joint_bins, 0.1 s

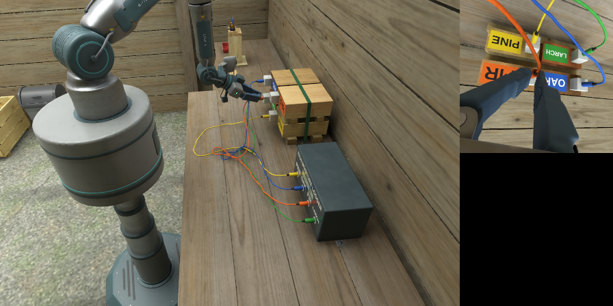R joints -26 60 119 29 -56 9, 614 180 172, 83 -3 -55, 13 98 14, 11. Torso joints 410. Camera 192 -873 810, 20 74 -65, 95 -30 -4

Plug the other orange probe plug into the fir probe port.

130 128 125 127 131 126 0 128
